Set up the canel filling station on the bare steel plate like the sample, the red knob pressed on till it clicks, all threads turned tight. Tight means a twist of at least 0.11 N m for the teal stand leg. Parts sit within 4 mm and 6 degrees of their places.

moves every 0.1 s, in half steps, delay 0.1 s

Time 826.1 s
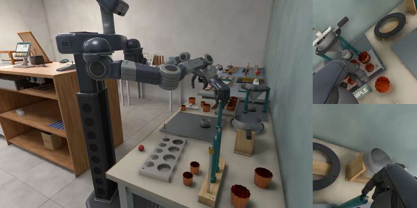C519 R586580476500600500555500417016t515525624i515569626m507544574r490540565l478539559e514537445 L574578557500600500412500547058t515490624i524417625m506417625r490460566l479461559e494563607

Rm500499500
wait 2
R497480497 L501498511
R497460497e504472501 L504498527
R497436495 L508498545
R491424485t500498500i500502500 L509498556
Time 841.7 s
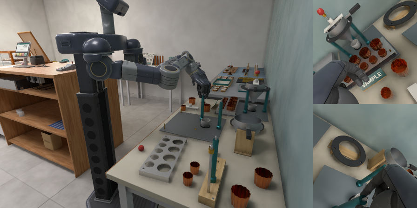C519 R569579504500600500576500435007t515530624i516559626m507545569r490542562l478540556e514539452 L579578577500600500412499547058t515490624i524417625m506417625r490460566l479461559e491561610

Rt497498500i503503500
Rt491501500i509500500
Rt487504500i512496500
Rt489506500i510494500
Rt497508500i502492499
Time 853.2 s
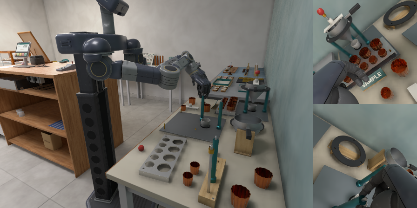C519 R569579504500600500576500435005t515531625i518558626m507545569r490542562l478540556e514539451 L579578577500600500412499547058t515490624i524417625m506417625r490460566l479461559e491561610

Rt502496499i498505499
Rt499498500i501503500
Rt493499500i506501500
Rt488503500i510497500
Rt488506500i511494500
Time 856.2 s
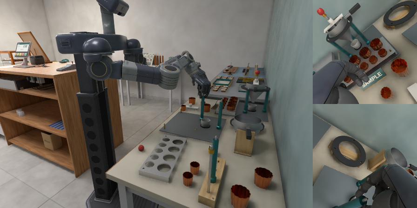C519 R569579504500600500576500435000t505537624i525555626m507545569r490542562l478540556e514538452 L579578577500600500412499547058t515490624i524417625m506417625r490460566l479461559e491561610

Rt514512497
Rt514514495
Rt513516494i497484493
Rt512517493i497483492
Rt511518493
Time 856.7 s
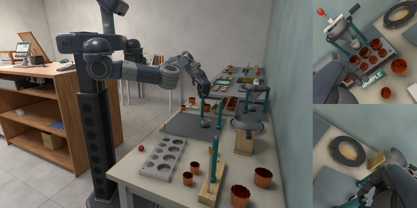C519 R569579504500600500576500435003t510533624i521557626m507545569r490542562l478540556e514538451 L579578577500600500412499547058t515490624i524417625m506417625r490460566l479461559e491561610

hold
Rt510520493
Rt506499500i496501500
Rt506496500i496504500
Rt505495500i496505500
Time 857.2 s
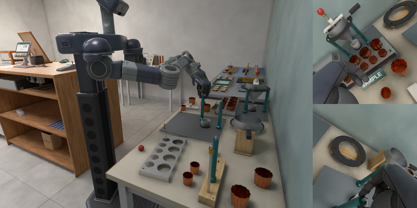C519 R569579504500600500576500435006t513531624i518559626m507545569r490542562l478540556e514539452 L579578577500600500412499547058t515490624i524417625m506417625r490460566l479461559e491561610

Rt499497500i501503499
Rt492500500i507500499
Rt488504500i511496500
Rt488506500i510494500
Rt495508499i504493499
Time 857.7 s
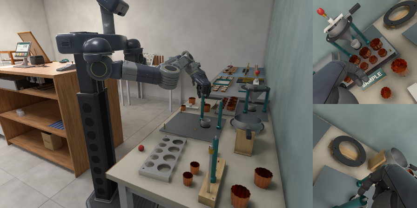C519 R569579504500600500576500435008t507530624i525560626m507545569r490542562l478540556e514539452 L579578577500600500412499547058t515490624i524417625m506417625r490460566l479461559e491561610

Rt505512499i497489497
Rt512516497i493484495
Rt515511498i494486495
hold
Ri495487494
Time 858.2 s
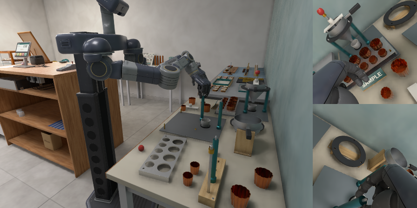C519 R569579504500600500576500434000t506536624i526555626m507545569r490542562l478540556e514538452 L579578577500600500412499547058t515490624i524417625m506417625r490460566l479461559e491561610

Rt514513496i495486493
Rt514514495i495485493
Rt514516494i495484492
hold
Rt512518493
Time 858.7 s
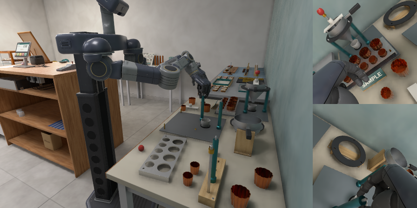C519 R569579504500600500576500435002t509533624i522557626m507545569r490542562l478540556e514538451 L579578577500600500412499547058t515490624i524417625m506417625r490460566l479461559e491561610

Rt511519493i499482493
Rt506500500i496501500
Rt506497500i496503500
Rt505495500i497504500
Rt501497499i500503499
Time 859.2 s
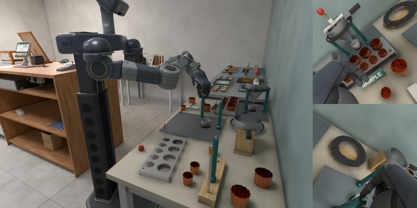C519 R569579504500600500576500435008t516530624i516561626m507545569r490542562l478540556e514539452 L579578577500600500412499547058t515490624i524417625m506417625r490460566l479461559e491561610

Rt494499499i505501499
Rt489503500i510498500
Rt487506500i511495500
Rt492507500i507494500
Rt502510499i500490498
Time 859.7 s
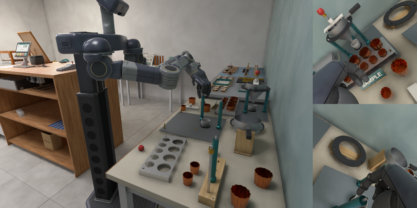C519 R569579504500600500576500435005t504531624i527559625m507545569r490542562l478540556e514539452 L579578577500600500412499547058t515490624i524417625m506417625r490460566l479461559e491561610

Rt510514498i494485496
Rt513516497i493483494
Rt515510498i494487495
Rt514511497i494487494
Rt514512496i493486493
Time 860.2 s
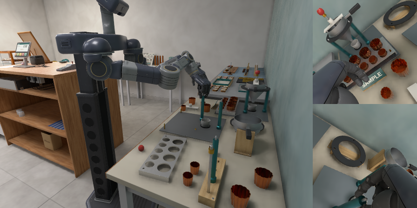C519 R569579504500600500576500434000t507536624i526554626m507545569r490542562l478540556e514538452 L579578577500600500412499547058t515490624i524417625m506417625r490460566l479461559e491561610

hold
Rt513515494
Rt512517493
Rt512518493i498483492
Rt511519493i498482492
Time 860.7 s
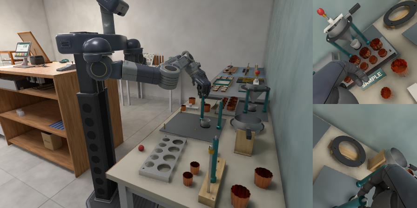C519 R569579504500600500576500435003t510533624i521557626m507545569r490542562l478540556e514538451 L579578577500600500412499547058t515490624i524417625m506417625r490460566l479461559e491561610

hold
Rt505516495i500485494
Rt504506498i500495498
Rt504497500i499504500
Rt504496500i499505500
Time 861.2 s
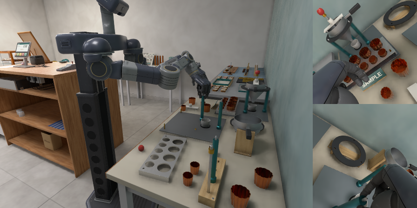C519 R569579504500600500576500435006t513531624i516559626m507545569r490542562l478540556e514539452 L579578577500600500412499547058t515490624i524417625m506417625r490460566l479461559e491561610

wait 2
Rt499499500
Rt499500500
Ri500501500m500500502r500500501
Rt499501501i500502500m499499504r500500502l501499503
Rm499499504
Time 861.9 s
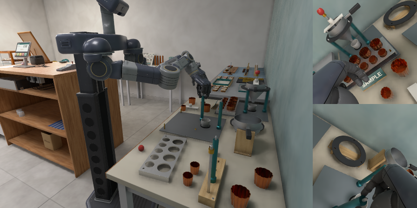C519 R569579504500600500576500435011t516528624i515563626m507544571r490541563l478540556e514538452 L579578577500600500412499547058t515490624i524417625m506417625r490460566l479461559e491561610

R496500499i500501500r499500502
R496504499t500501500
R494506501r500499501
Rr500499501
R497500500
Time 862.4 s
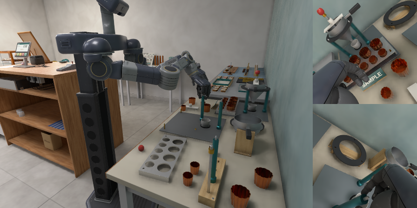C519 R569580504500600500576500435010t515529625i515565626m506544574r490541565l479539559e514539452 L579578577500600500412499547058t515490624i524417625m506417625r490460566l479461559e491561610

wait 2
Rt500507500i500494500
hold
Rt500506500i501494500
Rt500505498i501494498
Rt501512496i502488496m500500498r500500498l500500498
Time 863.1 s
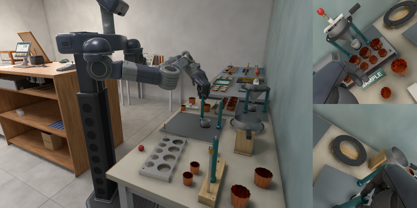C519 R569580504500600500576500435005t515532625i516561626m506544574r490540565l479539559e514539452 L579578577500600500412499547058t515490624i524417625m506417625r490460566l479461559e491561610

Rt502518493i503482493m500500497r500500497
Rt502519493l501500497
Ri503482493m500500497r500500497
Rm500500497r500500497l501501498
Rm500500497l500500498
Rm500500497r500501497l500500498
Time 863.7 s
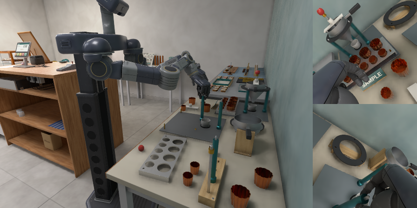C519 R569580504500600500576500434004t515533624i516560626m506544569r490540561l479540555e514539452 L579578577500600500412499547058t515490624i524417625m506417625r490460566l479461559e491561610

hold
Rm500500497r500501497l500501498
hold
Rm500500497r500501498l500501498
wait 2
Rm500501499r499501499l500501499
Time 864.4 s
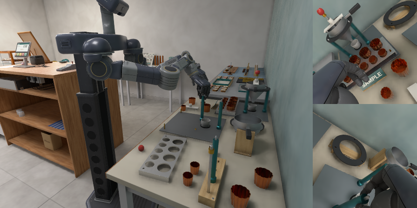C519 R569580504500600500576500434004t515533624i516560626m506544563r490542556l478541551e514539452 L579578577500600500412499547058t515490624i524417625m506417625r490460566l479461559e491561610

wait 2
Rt502514496i502487496m500500501r500500501l500500501
Rt500499499i500501499m500499502r500499502l500499502
Rt499495500i500505500m500499503r500499503
Rt496497500i504503500m500500503l501499502
Rt491500500i509500500r500500502
Rt488505500i511495500m500500502l501500502
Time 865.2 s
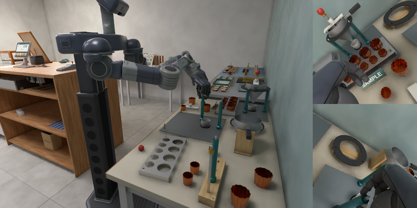C519 R569580505500600500576500435010t513530624i519564626m506544566r490542559l478541553e514539452 L579578577500600500412499547058t515490624i524417625m506417625r490460566l479461559e491561610

Rt490506500i509494500r500500502
Rt498508500i502492499m500500502
Rt508513499i496488497
Rt513516497i492484494
Rt515510498i493488496l500500501
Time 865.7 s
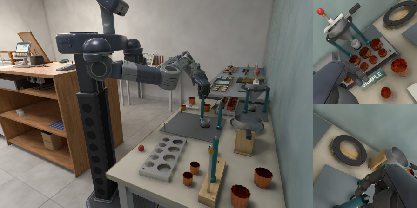C519 R569580504500600500576500435000t505539625i527555625m506544569r490542561l478541555e514539452 L579578577500600500412499547058t515490624i524417625m506417625r490460566l479461559e491561610

Rm500500501r500499501
Rt515511497
Rt513514496i496486494
Rt512515494i496485493
Rt511517494i496484493
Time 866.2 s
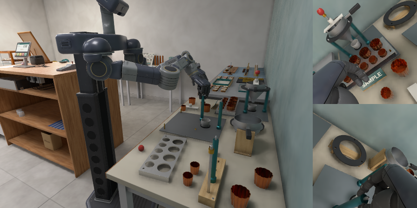C519 R569580504500600500576500435002t510535626i522559626m506544570r490541562l478541556e514539452 L579578577500600500412499547058t515490624i524417625m506417625r490460566l479461559e491561610

Rt511518493
Rt510519493
Ri501482493
Rt502500499i498501500
Rt501497499i498503500
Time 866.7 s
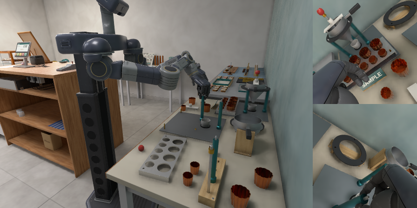C519 R569580504500600500576500435004t516533625i517560626m506544570r490541562l478541556e514539452 L579578577500600500412499547058t515490624i524417625m506417625r490460566l479461559e491561610

Rt501496500i499505500
Rt498497500i502503500
Rt492500500i507501500
Rt488504500i511497500
Rt488507500i511494500
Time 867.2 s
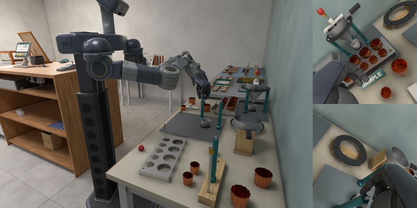C519 R569580505500600500576500435010t511530625i520564626m506544570r490541562l478541556e514539452 L579578577500600500412499547058t515490624i524417625m506417625r490460566l479461559e491561610

Rt494508499i506493499
Rt504511499i499489498
Rt511515497i493485495
Rt513515497i492484494
Rt515510498i494488495
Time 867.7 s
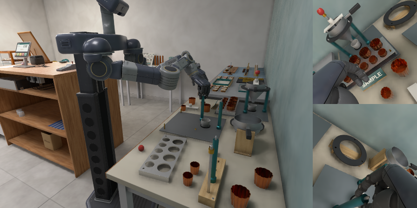C519 R569580504500600500576500435000t505539624i526556626m506544570r490541562l478541556e514539452 L579578577500600500412499547058t515490624i524417625m506417625r490460566l479461559e491561610

hold
Rt515512496i496487494
Rt513514495i495486494
Rt513515494i495484493
Rt512517494
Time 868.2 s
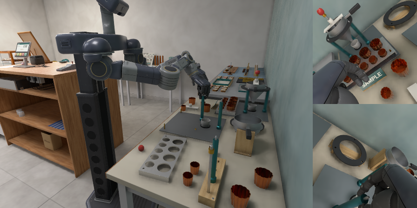C519 R569580504500600500576500435002t510535625i522559626m506544570r490541562l478541556e514539452 L579578577500600500412499547058t515490624i524417625m506417625r490460566l479461559e491561610

Rt511519493i498483493
Ri499482493
hold
Rt502498499i498502499
Rt501496499i499505499
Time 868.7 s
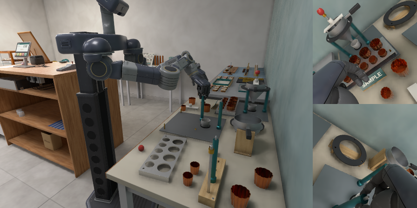C519 R569580504500600500576500435004t516533625i516560626m506544570r490541562l478541556e514539452 L579578577500600500412499547058t515490624i524417625m506417625r490460566l479461559e491561610

Rt499496500i500505500
Rt495498500i505502500
Rt490502500i510498500
Rt488506500i512494500
Rt491507500i508493500
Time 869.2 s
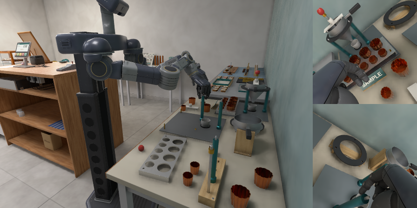C519 R569580505500600500576500435008t509530625i523563625m506544570r490541562l478541556e514539452 L579578577500600500412499547058t515490624i524417625m506417625r490460566l479461559e491561610

Rt499509499i501491499
Rt509513498i495487496
Rt513516497i492484494
Rt515510499i494488496
Rt515510498
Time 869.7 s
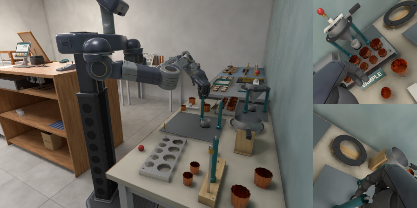C519 R569580505500600500576500435000t505539625i526556626m506544570r490541562l478541556e514539452 L579578577500600500412499547058t515490624i524417625m506417625r490460566l479461559e491561610

Rt514511497i495487495
Rt513513495i494486493
Rt513515494i495485493
Ri497484493
Rt511519493i498483493
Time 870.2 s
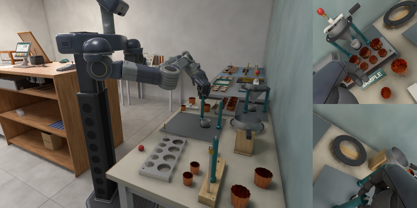C519 R569580504500600500576500435003t511534625i521559626m506544570r490541562l478541556e514539452 L579578577500600500412499547058t515490624i524417625m506417625r490460566l479461559e491561610

hold
hold
Rt503499500i496501500
Rt503496500i497504500
Rt502496499i498505499
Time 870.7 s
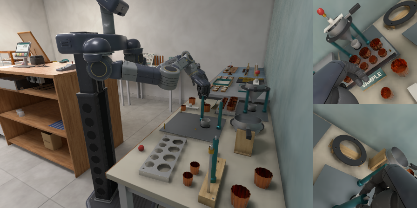C519 R569580504500600500576500435006t515532625i516561626m506544570r490541562l478541556e514539452 L579578577500600500412499547058t515490624i524417625m506417625r490460566l479461559e491561610

Rt498497499i503503499
Rt492500500i508500500
Rt487504500i511496500
Rt488507500i510494500
Rt495509499i504492499
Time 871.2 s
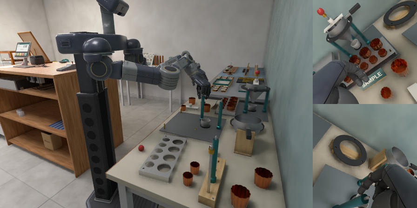C519 R569580504500600500576500435007t506531625i526562626m506544570r490541562l478541556e514539452 L579578577500600500412499547058t515490624i524417625m506417625r490460566l479461559e491561610

Rt506512499i497488498
Rt513515497i493484495
Rt516510499i494487496
Ri494488495
Rt514511497
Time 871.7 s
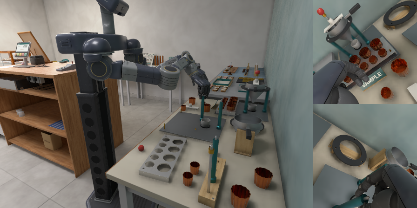C519 R569580504500600500576500434000t506538625i526556626m506544570r490541562l478541556e514539452 L579578577500600500412499547058t515490624i524417625m506417625r490460566l479461559e491561610

Rt514513496i495486494
Rt513514494i495485493
Rt513516494
Ri496484493
Rt511518493
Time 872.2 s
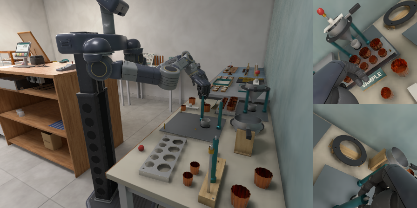C519 R569580504500600500576500435003t511534625i520559626m506544570r490541562l478541556e514539452 L579578577500600500412499547058t515490624i524417625m506417625r490460566l479461559e491561610

Rt510519493i499482493
Rt503500500i497500500
Rt502498500i498503500
Rt501496499i499505499
Rt499497499i501503499
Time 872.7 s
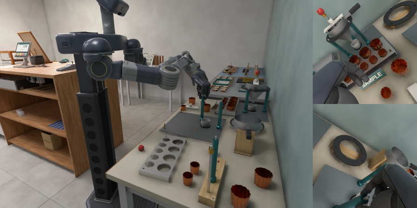C519 R569580504500600500576500435007t516531625i515563626m506544570r490541562l478541556e514539452 L579578577500600500412499547058t515490624i524417625m506417625r490460566l479461559e491561610

Rt493499500i506501500
Rt489503500i511498500
Rt488506500i512494500
Rt492507500i507493500
Rt501510499i499490498
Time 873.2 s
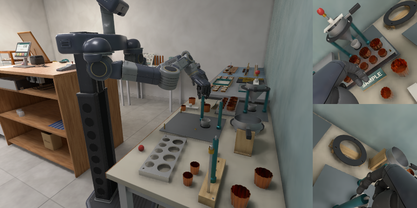C519 R569580504500600500576500435004t504533625i528561626m506544570r490541562l478541556e514539452 L579578577500600500412499547058t515490624i524417625m506417625r490460566l479461559e491561610

Rt510514498i493485496
Rt514516496i493484494
R497498497t515510498i495488496
Ri495488495
Rt514511497i494487494
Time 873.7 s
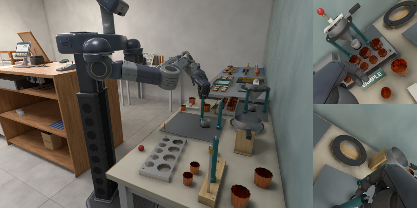C519 R569580504500600500576500435000t506538625i526556626m506544570r490541562l478541556e514539452 L579578577500600500412499547058t515490624i524417625m506417625r490460566l479461559e491561610

Rt514513496
Rt514515494i495485493
Rt512516494
Rt512518493i497483493
Ri498482493
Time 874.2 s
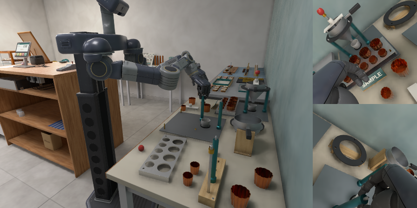C519 R569580504500600500576500435003t512534625i520559626m506544570r490541562l478541556e514539452 L579578577500600500412499547058t515490624i524417625m506417625r490460566l479461559e491561610

hold
Rt502499499i498502499
Rt500496499i500505500
Rt499496499
Rt495498500i504502500
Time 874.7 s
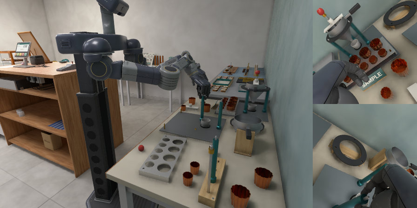C519 R569580504500600500576500435008t517531624i516563626m506544570r490541562l478541556e514539452 L579578577500600500412499547058t515490624i524417625m506417625r490460566l479461559e491561610

Rt490501500i509499500
Rt487505500i512496500
Rt489507500i510494500
Rt498509500i503492499
Rt507513499i495487497
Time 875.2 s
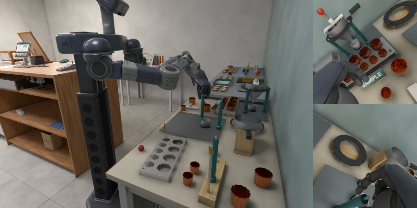C519 R569580504500600500576500435003t502534625i529560626m506544570r490541562l478541556e514539452 L579578577500600500412499547058t515490624i524417625m506417625r490460566l479461559e491561610

Rt513516497i492483494
Rt515510498i493487495
hold
Rt514510497
Rt514512496
